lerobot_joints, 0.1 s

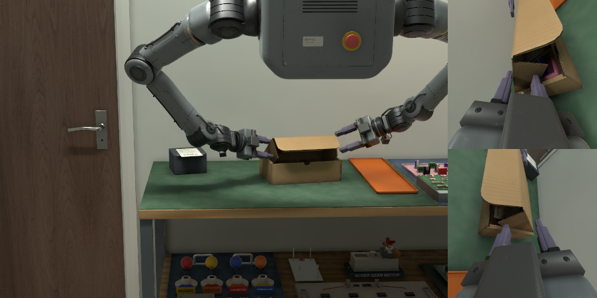R joints 69 55 -123 95 14 22 1, 475 -157 129, 31 85 -42, 61 16 77, 53. L joints 56 50 -121 99 34 5 -9, 448 98 111, 53 -80 -30, -48 1 -88, 41. Torso joints 767. Base. Camera -1670 285 610, 97 -2 -23, -2 -100 0
{"right_j1.pos": 69.2, "right_j2.pos": 55.5, "right_j3.pos": -123.1, "right_j4.pos": 94.8, "right_j5.pos": 13.9, "right_j6.pos": 22.2, "right_j7.pos": 1.0, "right_grip.pos": 56, "left_j1.pos": 55.7, "left_j2.pos": 49.8, "left_j3.pos": -121.3, "left_j4.pos": 98.8, "left_j5.pos": 33.6, "left_j6.pos": 5.4, "left_j7.pos": -9.0, "left_grip.pos": 44, "t1.pos": 767.4, "forward.pos": 0.0, "left.pos": 0.0, "turn_left.pos": 0.0}

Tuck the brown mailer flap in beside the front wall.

{"right_j1.pos": 72.2, "right_j2.pos": 60.7, "right_j3.pos": -123.5, "right_j4.pos": 104.4, "right_j5.pos": 8.7, "right_j6.pos": 11.0, "right_j7.pos": 3.6, "right_grip.pos": 56, "left_j1.pos": 55.7, "left_j2.pos": 49.7, "left_j3.pos": -121.5, "left_j4.pos": 98.6, "left_j5.pos": 33.3, "left_j6.pos": 5.2, "left_j7.pos": -9.0, "left_grip.pos": 44, "t1.pos": 767.1, "forward.pos": -0.1, "left.pos": -0.2, "turn_left.pos": 0.0}
